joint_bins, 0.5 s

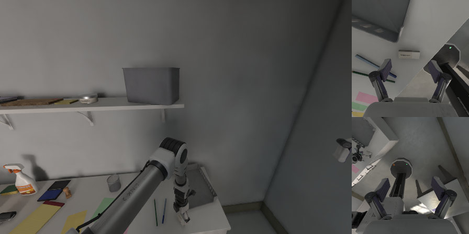R joints 157 0 71 0 -86 0, 564 -249 642, 0 0 -100, 0 -100 0, 96. L joints 103 -1 93 0 -10 -24, 533 244 54, 0 0 -100, -42 -91 0, 87. Torso joints 806. Camera 136 47 858, 80 47 -36, 51 -86 0

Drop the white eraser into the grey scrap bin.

128 128 129 128 128 128 255 110 129 111 127 128 127 232 128
